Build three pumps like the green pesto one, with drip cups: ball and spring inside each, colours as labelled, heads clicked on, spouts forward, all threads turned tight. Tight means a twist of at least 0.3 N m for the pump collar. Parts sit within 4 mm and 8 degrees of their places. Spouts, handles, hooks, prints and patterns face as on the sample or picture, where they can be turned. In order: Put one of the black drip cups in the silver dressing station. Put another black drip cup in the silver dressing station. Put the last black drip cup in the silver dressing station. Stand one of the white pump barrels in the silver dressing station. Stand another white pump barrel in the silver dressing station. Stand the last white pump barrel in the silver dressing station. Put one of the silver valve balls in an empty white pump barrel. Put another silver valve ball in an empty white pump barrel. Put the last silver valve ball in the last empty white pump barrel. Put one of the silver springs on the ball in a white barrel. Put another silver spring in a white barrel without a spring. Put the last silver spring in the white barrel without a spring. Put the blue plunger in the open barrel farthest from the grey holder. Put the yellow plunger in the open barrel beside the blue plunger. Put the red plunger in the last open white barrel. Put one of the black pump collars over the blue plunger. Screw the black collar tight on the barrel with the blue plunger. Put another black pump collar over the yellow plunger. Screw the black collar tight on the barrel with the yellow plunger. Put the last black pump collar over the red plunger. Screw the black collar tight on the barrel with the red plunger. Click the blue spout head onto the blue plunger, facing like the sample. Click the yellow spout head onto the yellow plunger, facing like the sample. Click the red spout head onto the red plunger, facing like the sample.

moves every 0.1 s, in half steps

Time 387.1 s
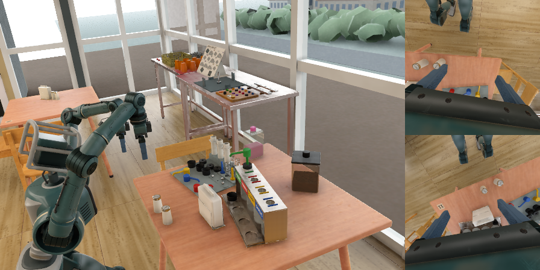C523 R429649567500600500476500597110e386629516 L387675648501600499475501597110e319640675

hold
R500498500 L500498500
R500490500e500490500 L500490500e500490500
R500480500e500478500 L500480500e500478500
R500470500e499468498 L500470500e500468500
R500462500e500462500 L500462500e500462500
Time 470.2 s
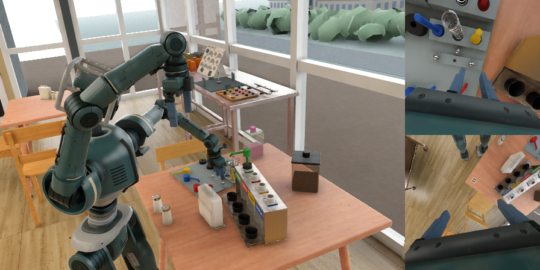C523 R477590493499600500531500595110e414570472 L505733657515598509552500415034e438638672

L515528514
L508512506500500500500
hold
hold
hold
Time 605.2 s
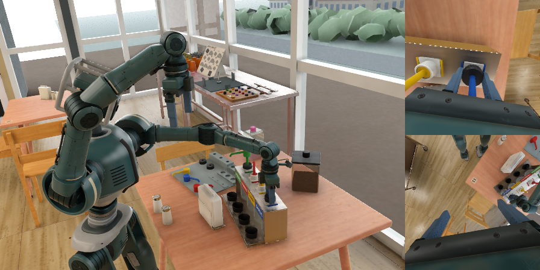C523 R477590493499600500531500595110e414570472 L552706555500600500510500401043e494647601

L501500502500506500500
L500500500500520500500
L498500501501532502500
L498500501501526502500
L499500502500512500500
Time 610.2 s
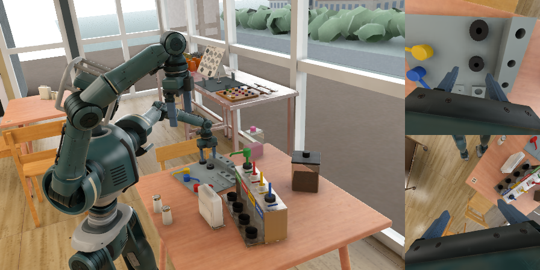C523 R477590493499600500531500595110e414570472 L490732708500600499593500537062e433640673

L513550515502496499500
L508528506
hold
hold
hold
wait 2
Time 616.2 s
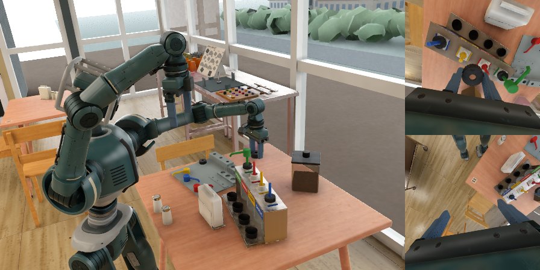C523 R477590493499600500531500595110e414570472 L545672584500600500451500587043e487633629

L520558456499490498500
L509546481498496499500
L503526495498492501500
L500510500500462500500
L500504500500430500500
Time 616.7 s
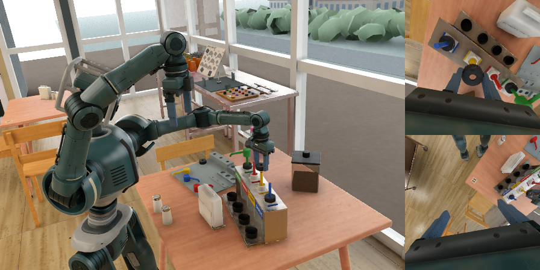C523 R477590493499600500531500595110e414570472 L548682578500600499437500578043e489637624

L500500500500414500500
L500500500500410500500e500496500
L500500500500408500500
L500498500500410500500
L498500501500410500500
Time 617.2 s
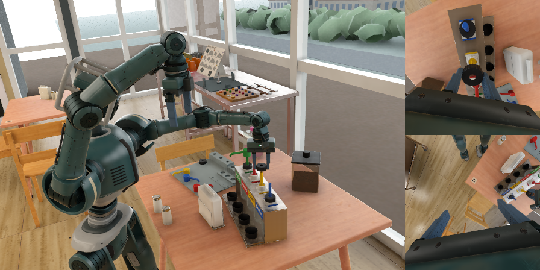C523 R477590493499600500531500595110e414570472 L548682578500600499401500517043e489637624

L500500500500408500500
L500500500500408500500e497498503
L500500500500416500500
L500500500500446500500
hold
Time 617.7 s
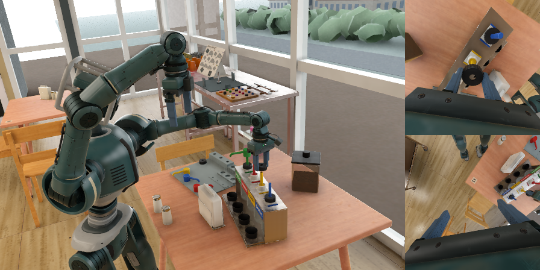C523 R477590493499600500531500595110e414569472 L548682578500600499420500440043e489637624

hold
L500500500500500500500
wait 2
L498512501500498500500
L499524502
L499532502500498500500
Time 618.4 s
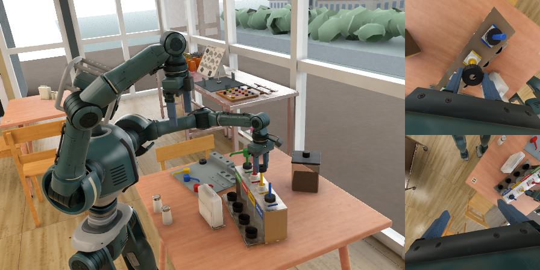C523 R477590493499600500531500595110e414570472 L547684578500600500421500438043e489638625

L501532502
L500526500
L500518500
L500514500
L500514500
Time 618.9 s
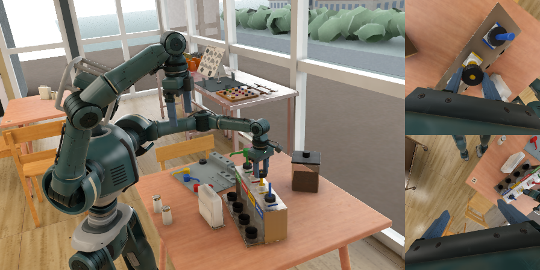C523 R477590493499600500531500595110e414570472 L547690579500600499422500438043e489641625

L500508500
hold
hold
L500518500
L500538500
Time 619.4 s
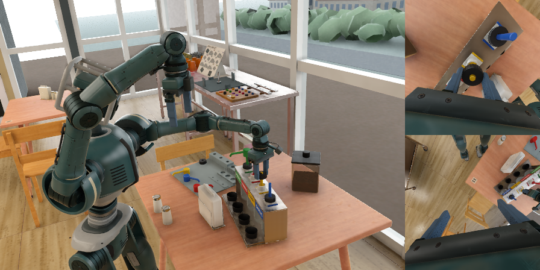C523 R477590493499600500531500595110e414569472 L547693579500600500422500438043e489642625

L500546500
L500540500e497510503
L500530500
L500520500
L500514500
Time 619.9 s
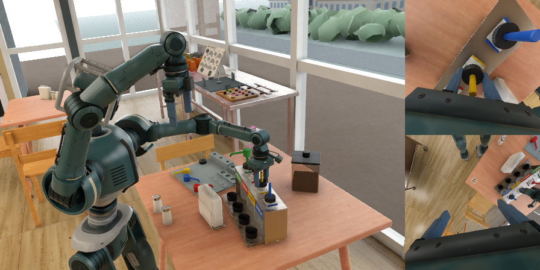C523 R477590493499600500531500595110e414570472 L547702579500600500422500438043e489645625

L500510500
L500506500
hold
hold
L500502500500544500500
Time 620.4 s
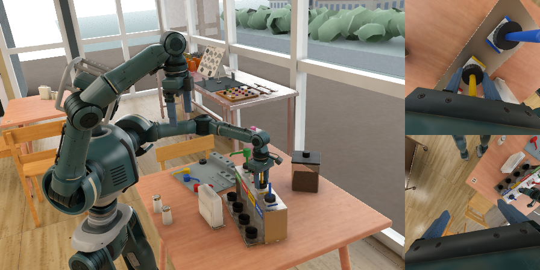C523 R477590493499600500531500595110e414570472 L547703579500600500422500438043e489646625

L500502500500588500500
L500502500500608500500
L500502500500608500500e499496502
L499502498500608500500
L499502498500610500500
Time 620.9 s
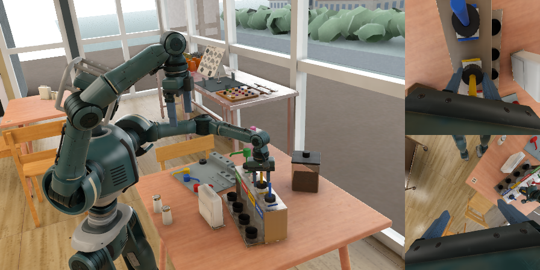C523 R477590493499600500531500595110e414570472 L547703579500600500402501522043e489646625

L498502499500610500500
L498502499500610500500e502496499
L498502501501610502500
L498502501501610502500
L498502501501608502500
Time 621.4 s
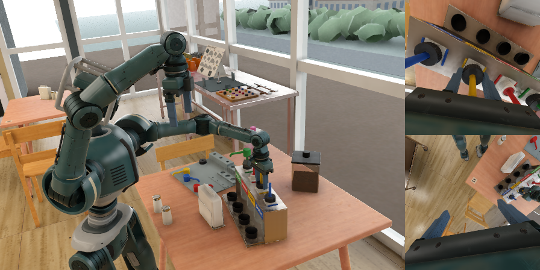C523 R477590493499600500531500595110e414570472 L548703579501600499466501594043e489645625

L498502501501608502500e500492500
L498502501501610502500
L498502501502610499500
L498502501500608500500
L498502501500608500500
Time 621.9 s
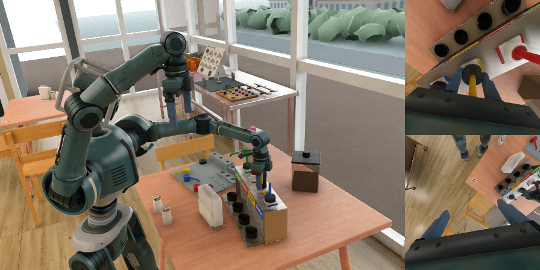C523 R477590493499600500531500595110e414570472 L548704578501600499560500580043e489645625

L499502502501610502500e501496498
L499502502502610499500
L499502502502608499500
L499502502500608500500
L499502502501610502500
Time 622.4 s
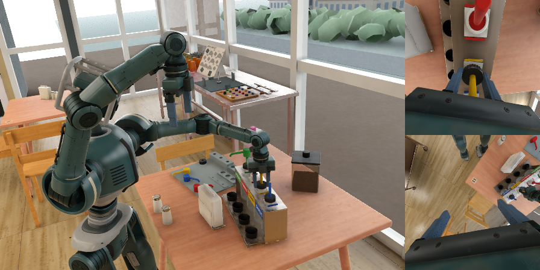C523 R477590493499600500531500595110e414569471 L547704578500600499600500494043e489645625

L499502502500610500500e501492502
L501502502502608499500
L501502502502608499500
L501502502500610500500
L501502502500610500500
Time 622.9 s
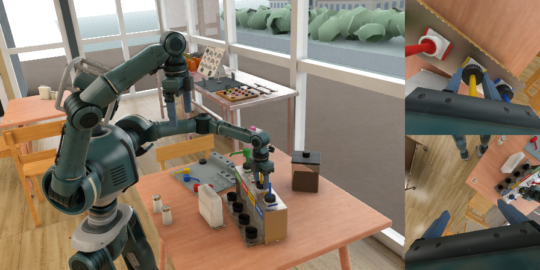C523 R477590493499600500531500595110e414570472 L547704578500600500550500413043e489644625

L500502500500608500500
L500502500500608500500e500496500
L500502500500610500500
L500502500500602500512
L500502500500566500500
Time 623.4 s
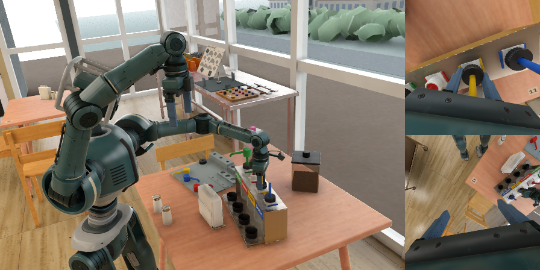C523 R477590493499600500531500595110e414569472 L547704579500600500456500410047e489644625

hold
hold
L500498500500492500500
L500498500500456500500
L500500500500416500500e499494502
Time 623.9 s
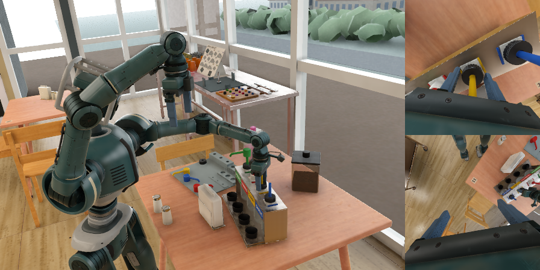C523 R477590493499600500531500595110e414569472 L547704579500600500458500409055e489644625

L500500500500396500500
L502498499500392500500
L500500500500390500500
L500502500500390500500
L500500500500392500500e500496500
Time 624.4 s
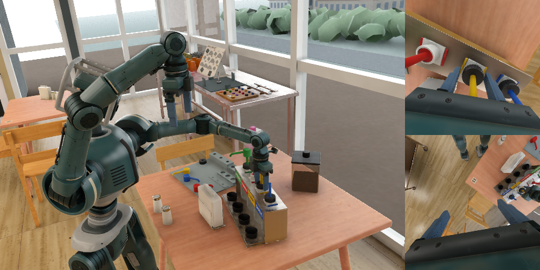C523 R477590493499600500531500595110e414570472 L547704579500600500551500414055e489645625

L500500500500392500500
L500500500500390500500
L500502500500390500500
L500500500500392500500e500498500
L500500500500392500500
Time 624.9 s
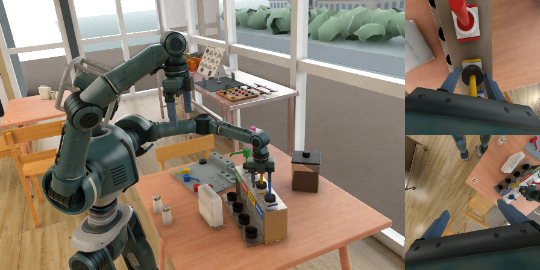C523 R477590493499600500531500595110e414570472 L547704579500600500600500495055e489645625

L500498500500392500500
L500500500500392500500
L500500500500392500500e500498500
L500502500500390500500
L500500500500390500500
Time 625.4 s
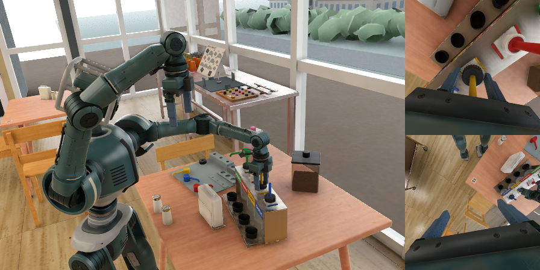C523 R477590493499600500531500595110e414570472 L547704579500600500559500581055e489645625

L500500500500392500500
L500500500500392500500e500496500
L500500500500392500500
L500498500500390500500
L500500500500390500500
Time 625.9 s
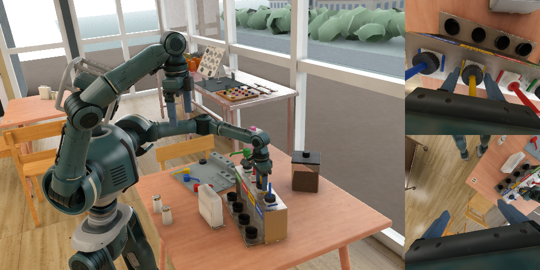C523 R477590493499600500531500595110e414570472 L547704578500600500465500594055e489645625

L500502500499392498500
L500500500499392498500e497498505
L500500500500392500500
L500498500498390501500
L500500500498390501500
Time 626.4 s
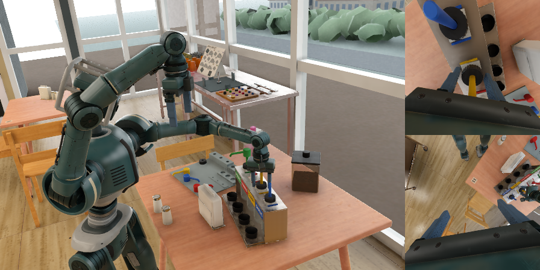C523 R477590493499600500531500595110e414570472 L547704578500600500402500522055e489646625

L501500502500392500500e497500503
L500500500500392500500
L499500498500398500500
L500502500500434500500
hold
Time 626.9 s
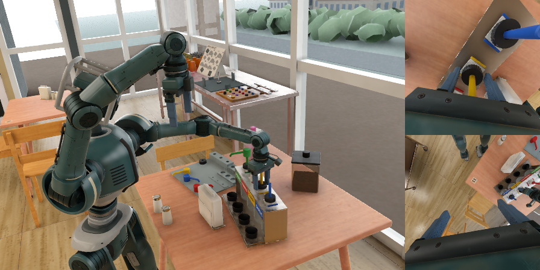C523 R477590493499600500531500595110e414569471 L547704579500600499420500440055e488647625

L500500500
L500498500500500500487
hold
L500500500
hold
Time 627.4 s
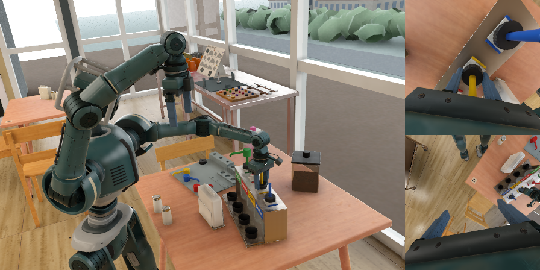C523 R477590493499600500531500595110e414569472 L547704579500600499421500438043e488647625

hold
hold
L500500500500544500500e502494499
L500502500500588500500
L500502500500608500500
L500502500500610500500e500496500
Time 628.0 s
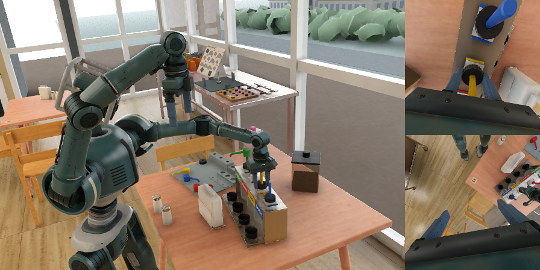C523 R477590493499600500531500595110e414570472 L547704579500600499401500484043e489646625

L500502500500610500500
L500502500500608500500
L500502500500608500500
L500502500500610500500e499494502
L498502501500610500500
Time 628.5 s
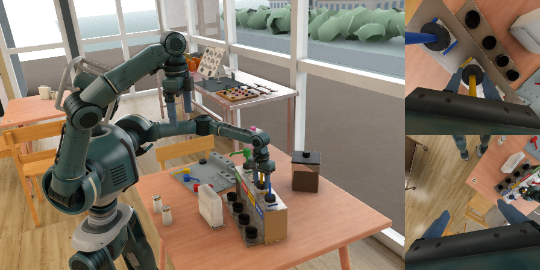C523 R477590493499600500531500595110e414570472 L547704579500600499432500574043e489646625

L498502501500608500500
L498502501500608500500
L498502501502610499500
L498502501502610499500e502492499
L500502500501608502500
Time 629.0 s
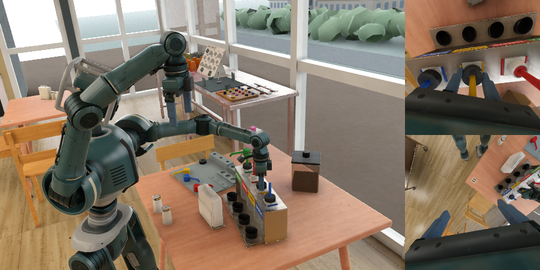C523 R477590493499600500531500595110e414570472 L547704579501600500525500597043e489645625

L500502500501608502500
L500502500500610500500
L500502500500610500500
L500502500500608500500e500496500
L498502501500608500500
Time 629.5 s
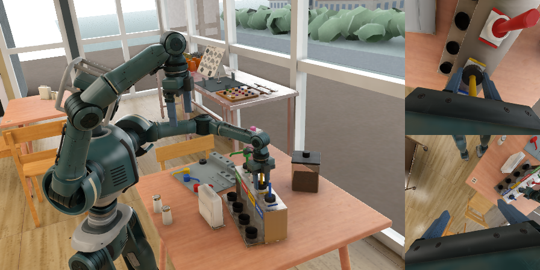C523 R477590493499600500531500595110e414570472 L547704579500600500591500542043e489645625

L498502501500610500500
L500502500500610500500
L500502500500608500500
L500502500500608500500e503494497
L500502500502610499500
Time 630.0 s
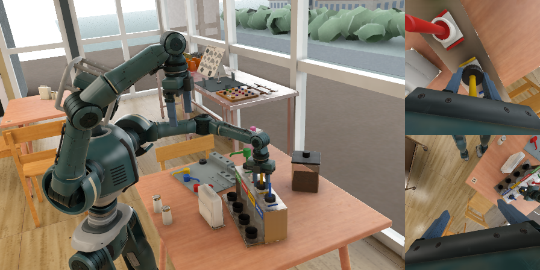C523 R477590493499600500531500595110e414570472 L547705579500600499579500439043e489645625

L498502501500610500500
L498502501500608500500
L498502501500608500500
L500502500500610500500e500498500
L500502500501610502500
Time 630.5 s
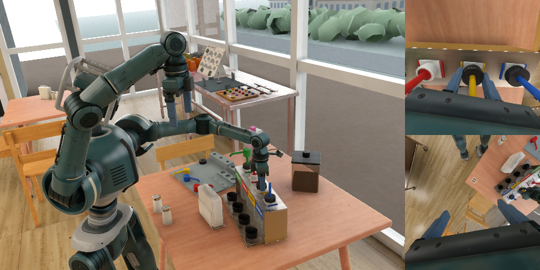C523 R477590493499600500531500595110e414570472 L547705579500600499492499400043e489644625

L500502500500602500512
L498500501500564500500
L500500500500524500500
L500498500500504500500
L500500500500494500500
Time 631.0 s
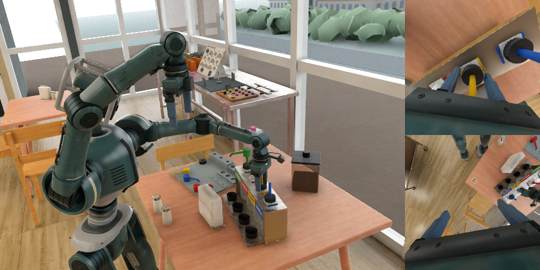C523 R477590493499600500531500595110e414570472 L547705579500600500447500415055e489645625

L500500500500456500500e500496500
L502500499500416500500
L502500499500396500500
L500500500500392500500e499496502
L500500500500390500500
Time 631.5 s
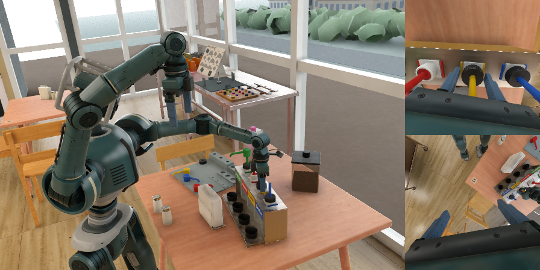C523 R477590493499600500531500595110e414569472 L547705579500600500513500401055e489644625

L500498500500390500500
L500500500500390500500
L500500500500392500500
L500500500500392500500e500500500
L500500500500392500500
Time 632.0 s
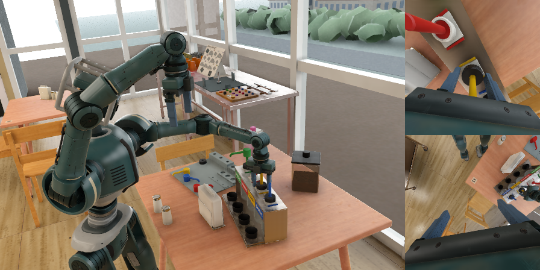C523 R477590493499600500531500595110e414570472 L547705579500600499590500457055e489645625

L500500500500392500500
L500502500500390500500e500498500
L500502500500390500500
L500500500500392500500
L498500501500392500500
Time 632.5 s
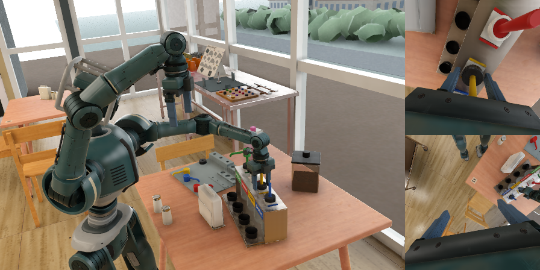C523 R477590493499600500531500595110e414570472 L547705579500600500586500552055e489645625

L500500500500392500500e500498500
L500500500500390500500
L500498500500390500500
L500500500500392500500
L500500500500392500500e500496500
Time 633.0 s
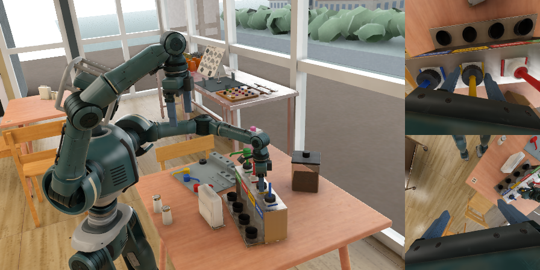C523 R477590493499600500531500595110e414570472 L547705579500600500504500600055e489646625

L500500500498392501500
L500498500498392501500
L501500502500390500500
L500502500500390500500
L500500500500392500500e500498500
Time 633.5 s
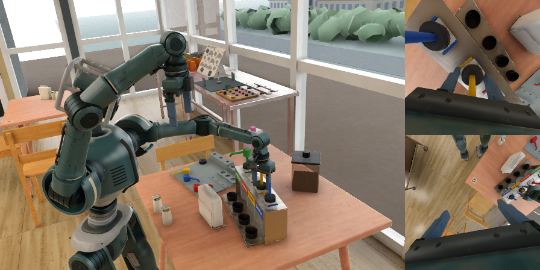C523 R477590493499600500531500595110e414570472 L547705579500600500418500558055e489646625

L500500500500392500500
L500500500500392500500
L500500500500392500500
L500500500500390500500e499498502
L500500500500398500500
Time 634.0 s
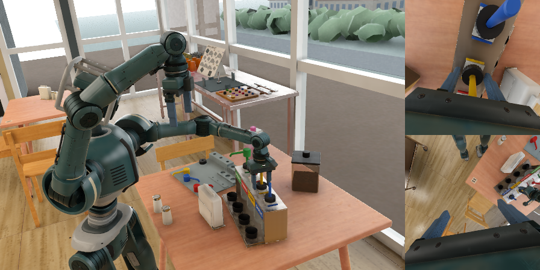C523 R477590493499600500531500595110e414570472 L547705579500600500407500464055e489646625

L500500500500436500500
L500500500500476500500
hold
L500500500500500500487
hold
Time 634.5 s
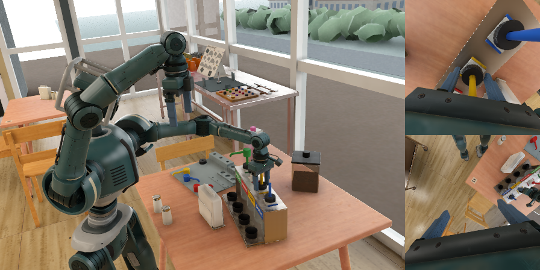C523 R477590493499600500531500595110e414570472 L547705579500600499421500439053e489646625

hold
hold
hold
hold
L500500500500544500500
L500500500500588500500
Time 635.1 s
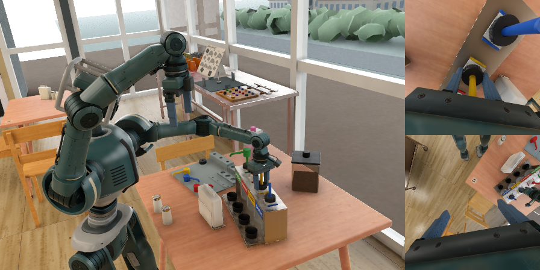C523 R477590493499600500531500595110e414570472 L547705579500600500410500456043e489647625

L500500500500608500500
L500500500500608500500e500494500
L500500500500608500500
L500500500500608500500
L500500500500610500500
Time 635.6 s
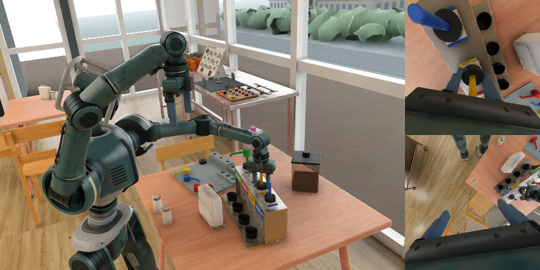C523 R477590493499600500531500595110e414569472 L547705579500600500414500551043e489646625

L500500500500610500500e499494502
L498500501500608500500
L498500501500608500500
L498500501500610500500
L498500501500610500500
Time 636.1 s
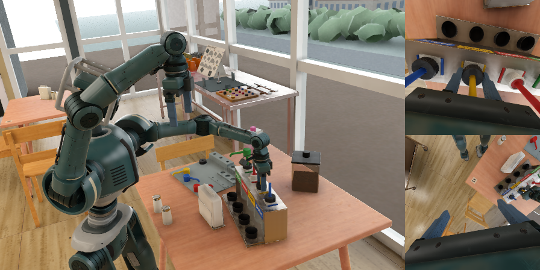C523 R477590493499600500531500595110e414570472 L548705579501600499495501600043e489646625

L498500501500608500500e502494499
L498500501502608501500
L498500501502608501500
L498500501500610500500
L498500501500610500500e502498499
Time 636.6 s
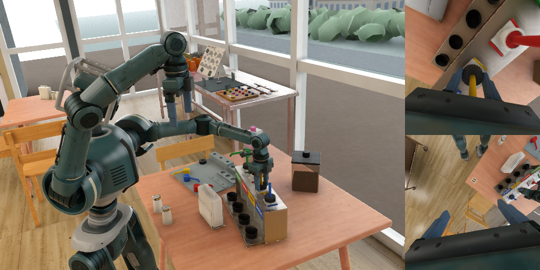C523 R477590493499600500531500595110e414570472 L547705578501600499581500559043e489646625

L498502501500608500500
L500502500501608502500
L500502500501610502500e503496495
L498500501500610500500
L498500501500608500500
